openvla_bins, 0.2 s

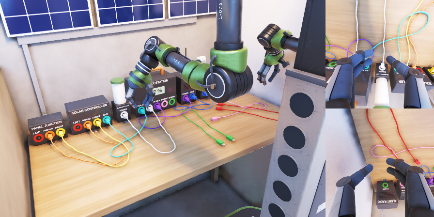R 495 -135 1192, -4 82 58, -88 24 -41, 30, tips 0 -24 145, 12 23 147, -12 23 146. L -91 -18 1022, -4 82 57, -88 25 -41, 30, tips 0 24 145, 12 -23 147, -12 -24 147. Base. Camera 584, -4 -89 -45

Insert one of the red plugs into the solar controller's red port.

128 128 128 128 128 128 60 128 128 128 128 128 128 128 128 128 155 125 142 128 126 124 62 128 128 128 128 128 128 128 128 128 128 128 128
